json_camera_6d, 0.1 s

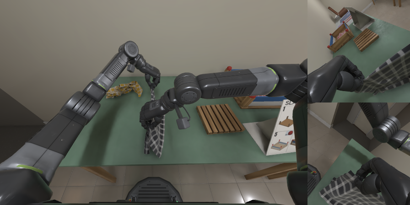R -11 98 463, -1 67 75, -100 -3 2, 0, tips 17 46 121, 21 59 126, 4 56 125, -12 52 122, -28 54 109. L -4 -88 633, 1 67 74, -100 2 0, 0, tips 12 -40 124, 22 -48 125, 3 -49 126, -13 -47 122, -28 -49 110. Base. Head 0 48. Camera 620, 0 -67 -74
{"right": {"position": [-0.011, 0.098, 0.463], "rotation": [-0.029, 0.746, -0.665, -1.000, -0.025, 0.016], "gripper": 0.000, "thumb": [0.017, 0.046, 0.121], "index": [0.021, 0.059, 0.126], "middle": [0.004, 0.056, 0.125], "ring": [-0.012, 0.052, 0.122], "little": [-0.028, 0.054, 0.109]}, "left": {"position": [-0.004, -0.088, 0.633], "rotation": [0.015, 0.742, -0.670, -1.000, 0.020, 0.000], "gripper": 0.000, "thumb": [0.012, -0.040, 0.124], "index": [0.022, -0.048, 0.125], "middle": [0.003, -0.049, 0.126], "ring": [-0.013, -0.047, 0.122], "little": [-0.028, -0.049, 0.110]}, "base": [0.000, 0.000, 0.000], "head": [0.000, 0.837]}

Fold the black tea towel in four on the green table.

{"right": {"position": [-0.004, 0.079, 0.442], "rotation": [-0.023, 0.745, -0.667, -1.000, -0.017, 0.016], "gripper": 0.000, "thumb": [0.016, 0.053, 0.119], "index": [0.020, 0.049, 0.122], "middle": [0.004, 0.052, 0.123], "ring": [-0.012, 0.052, 0.122], "little": [-0.028, 0.055, 0.109]}, "left": {"position": [0.000, -0.107, 0.613], "rotation": [0.023, 0.741, -0.671, -1.000, 0.027, -0.005], "gripper": 0.000, "thumb": [0.017, -0.059, 0.117], "index": [0.020, -0.038, 0.120], "middle": [0.004, -0.042, 0.123], "ring": [-0.013, -0.048, 0.122], "little": [-0.028, -0.050, 0.110]}, "base": [0.000, 0.000, 0.000], "head": [0.003, 0.835]}
